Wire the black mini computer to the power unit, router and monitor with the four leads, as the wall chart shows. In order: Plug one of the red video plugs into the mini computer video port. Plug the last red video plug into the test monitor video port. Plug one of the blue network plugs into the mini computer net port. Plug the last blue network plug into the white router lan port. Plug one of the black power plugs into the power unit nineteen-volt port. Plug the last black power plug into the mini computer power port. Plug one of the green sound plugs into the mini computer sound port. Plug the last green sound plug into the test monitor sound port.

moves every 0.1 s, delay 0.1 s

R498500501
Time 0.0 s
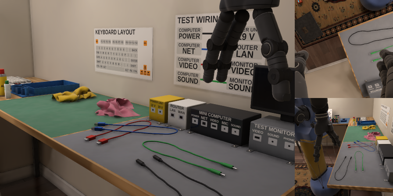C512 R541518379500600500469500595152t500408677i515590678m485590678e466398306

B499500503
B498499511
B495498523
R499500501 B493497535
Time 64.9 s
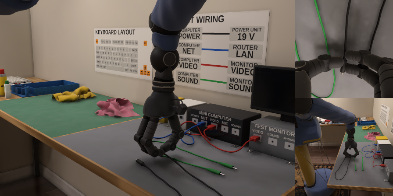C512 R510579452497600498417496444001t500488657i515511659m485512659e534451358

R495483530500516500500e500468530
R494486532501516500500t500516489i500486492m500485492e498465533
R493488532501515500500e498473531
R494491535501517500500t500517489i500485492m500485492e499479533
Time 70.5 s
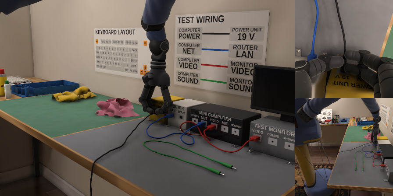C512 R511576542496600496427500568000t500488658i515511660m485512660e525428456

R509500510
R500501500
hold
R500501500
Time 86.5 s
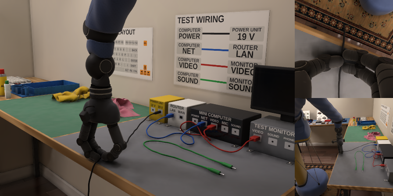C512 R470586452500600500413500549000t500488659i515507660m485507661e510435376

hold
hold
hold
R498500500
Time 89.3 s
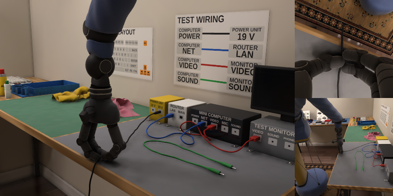C512 R470586453500600500413500549000t500490659i515507660m485505660e510435377

R499493500500499499500e500499489
R499483500500498499500e498495484
R503471504500496500500e495487480
R507462508500494500500
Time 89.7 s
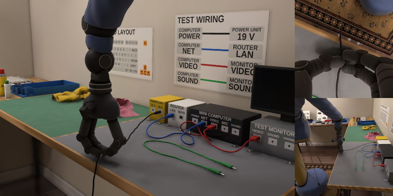C512 R470581453500600500412500547000t500490659i515507660m485505660e509435375

R512458512500494500500
R515458515500494500500
R516459516499493500500
R516460517499493499500
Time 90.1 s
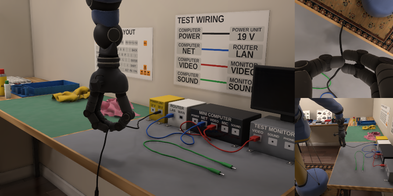C512 R476564458500600501408499539000t500490659i515507660m485505660e506427368

R516460517500494499500
R516460516500494500500
R516460514500494500500
R515460515500494499500
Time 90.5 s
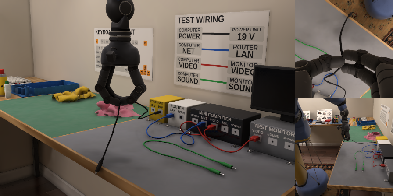C512 R483547465500600500405500530000t500490659i515507660m485505660e501417367

R514463514500494499500e490483500
R511469512499495500500
R509478509500496500500
R505486506
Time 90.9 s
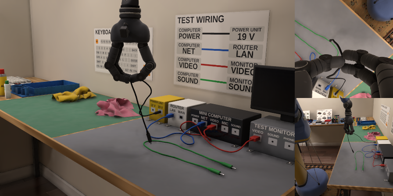C512 R490532470500600500403500522000t500490659i515507660m485505660e497410367

R502493502500499499500
hold
hold
hold
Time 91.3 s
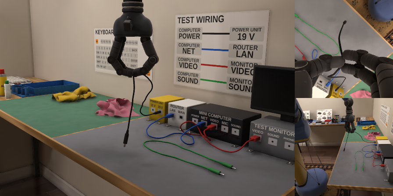C512 R491529471500600500402500521000t500490659i515507660m485505660e496408368

hold
hold
hold
hold
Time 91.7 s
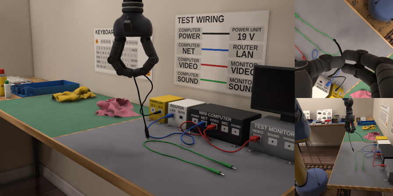C512 R491529471500600500402500521000t500490659i515507660m485505660e496408368

hold
hold
hold
hold
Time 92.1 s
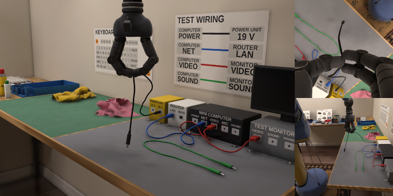C512 R491529471500600500402500521000t500490659i515507660m485505660e496408368

hold
hold
hold
hold
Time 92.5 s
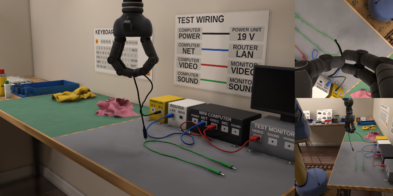C512 R491529471500600500402500521000t500490659i515507660m485505660e496408368

hold
hold
hold
hold
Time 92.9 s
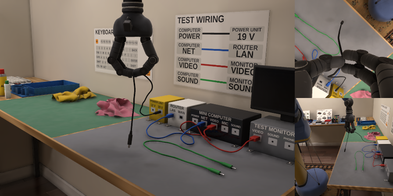C512 R491529471500600500402500521000t500490659i515507660m485505660e496408368

hold
hold
hold
hold
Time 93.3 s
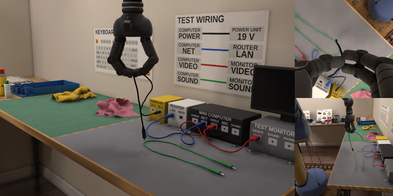C512 R491529471500600500402500521000t500490659i515507660m485505660e496408368

hold
hold
hold
hold
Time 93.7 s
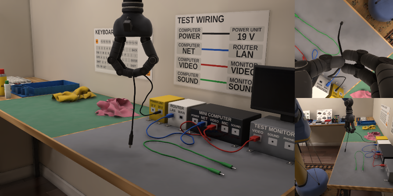C512 R491529471500600500402500521000t500490659i515507660m485505660e496408368

hold
hold
R497507504500498500500
R496515509500496500500
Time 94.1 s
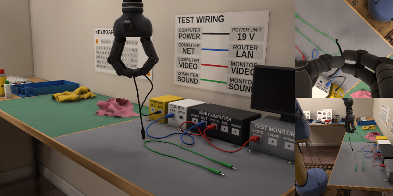C512 R491530471500600500402500520000t500490659i515507660m485505660e496408368

R494525516500493500500
R491531521500491500500
R489534522500490500500
R487533522501490500500
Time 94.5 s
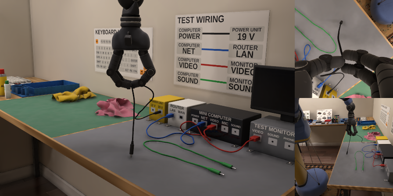C512 R489541479500600499400500510000t500490658i515507660m485505660e497409378

R484532522501489500500
R482531522501490500500
R481531523501490500500
R480531522501490500500
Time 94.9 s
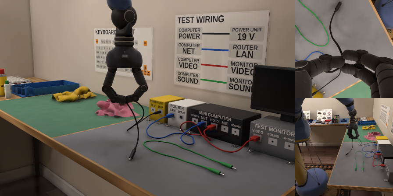C512 R483554488500600499400500495000t500490658i515507660m485505660e498411395

R479530521501490500500e500512533
R478530522501489500500
R478529522501489500500
R477529522501490500500
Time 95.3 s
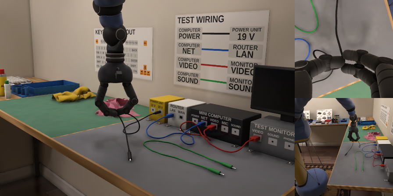C512 R475567498500600499402500480000t500490658i515507660m485505660e497416412

R476528522501490500500e498518532
R477527520501490500500e504527526
R479524518501491500500e504525522
R483520515501493500500
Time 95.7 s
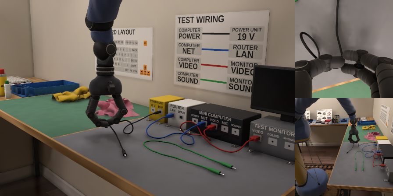C512 R466579507500600499406500466000t500490658i515507660m485505660e496423428

R486514511501495500500
R490509507501497500500
R494505503
R498502501500499500500
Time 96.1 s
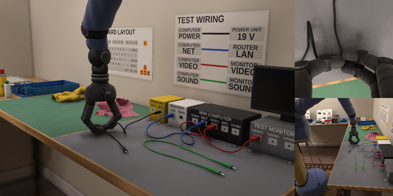C512 R461584512500600500409500460000t500490658i515507660m485505660e495428436

hold
hold
hold
Rt500506496i500496497m500497498
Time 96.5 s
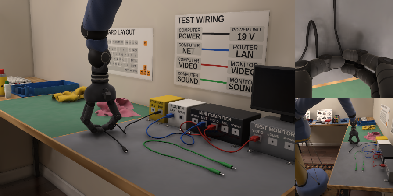C512 R461584512500600500409500459000t500490658i515507660m485505660e495428437

Rt500497498i500505499m500507499
Rt500487500i500515500m500517500
Rt500484502i500517501m500519501
Rt500486502i500514501m500514502
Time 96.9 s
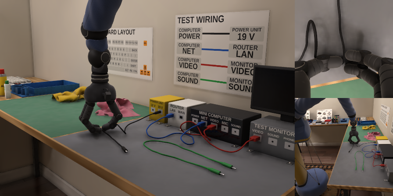C512 R461584512500600500409500459010t500482658i515515659m485515659e495428437

Rt500494500i500507500m500507501
Rt500499499i500502500m500502500
hold
hold
